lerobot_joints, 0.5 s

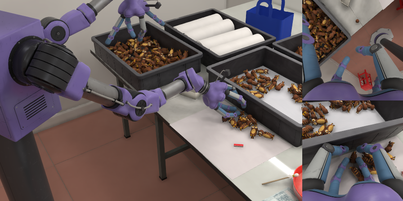R joints 39 3 40 -32 -62 -144, 815 -464 45, 48 -64 -61, -86 -20 -47, 39, tips 0 -30 179, 30 0 179, 1 28 178, -30 0 179. L joints 68 -21 43 50 -147 145, 737 8 329, 0 0 -100, -36 -93 0, 33, tips 0 27 179, 146 0 157, 0 -26 179, -146 0 157. Camera -514 -986 1039, 66 50 -56, 56 -82 -7
{"right_j1.pos": 39.4, "right_j2.pos": 3.0, "right_j3.pos": 40.3, "right_j4.pos": -31.6, "right_j5.pos": -61.9, "right_j6.pos": -144.2, "right_grip.pos": 20, "right_thumb_x.pos": 0.0, "right_thumb_y.pos": -30.3, "right_thumb_z.pos": 178.9, "right_index_x.pos": 30.4, "right_index_y.pos": 0.0, "right_index_z.pos": 178.6, "right_middle_x.pos": 1.5, "right_middle_y.pos": 28.0, "right_middle_z.pos": 178.3, "right_ring_x.pos": -30.4, "right_ring_y.pos": 0.0, "right_ring_z.pos": 178.6, "left_j1.pos": 67.7, "left_j2.pos": -21.5, "left_j3.pos": 43.3, "left_j4.pos": 50.4, "left_j5.pos": -146.7, "left_j6.pos": 144.7, "left_grip.pos": 17, "left_thumb_x.pos": 0.0, "left_thumb_y.pos": 26.7, "left_thumb_z.pos": 178.7, "left_index_x.pos": 146.3, "left_index_y.pos": 0.0, "left_index_z.pos": 157.4, "left_middle_x.pos": 0.0, "left_middle_y.pos": -26.2, "left_middle_z.pos": 178.6, "left_ring_x.pos": -146.3, "left_ring_y.pos": 0.0, "left_ring_z.pos": 157.4}

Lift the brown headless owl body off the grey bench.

{"right_j1.pos": 39.2, "right_j2.pos": 3.0, "right_j3.pos": 40.2, "right_j4.pos": -32.0, "right_j5.pos": -61.5, "right_j6.pos": -143.8, "right_grip.pos": 22, "right_thumb_x.pos": 0.0, "right_thumb_y.pos": -30.7, "right_thumb_z.pos": 178.4, "right_index_x.pos": 29.8, "right_index_y.pos": 0.0, "right_index_z.pos": 178.6, "right_middle_x.pos": -1.9, "right_middle_y.pos": 33.6, "right_middle_z.pos": 179.6, "right_ring_x.pos": -29.8, "right_ring_y.pos": 0.0, "right_ring_z.pos": 178.6, "left_j1.pos": 67.7, "left_j2.pos": -21.5, "left_j3.pos": 43.2, "left_j4.pos": 50.4, "left_j5.pos": -146.6, "left_j6.pos": 144.6, "left_grip.pos": 17, "left_thumb_x.pos": 0.0, "left_thumb_y.pos": 26.9, "left_thumb_z.pos": 178.4, "left_index_x.pos": 146.3, "left_index_y.pos": 0.0, "left_index_z.pos": 157.6, "left_middle_x.pos": 0.0, "left_middle_y.pos": -26.6, "left_middle_z.pos": 178.7, "left_ring_x.pos": -146.3, "left_ring_y.pos": 0.0, "left_ring_z.pos": 157.6}
